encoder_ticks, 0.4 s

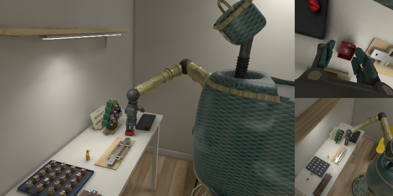R joints 104 55 62 117 -93 -70 52, 657 -256 63, 4 0 -100, -14 99 0, 58. Torso joints 662. Base. Camera 106 847 722, 35 -87 -34, -92 -38 3
3226,2679,2750,3378,993,1252,2639,58,662,0,0,2048

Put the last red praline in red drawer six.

3363,2844,2624,3486,910,1345,2427,34,662,0,0,2048
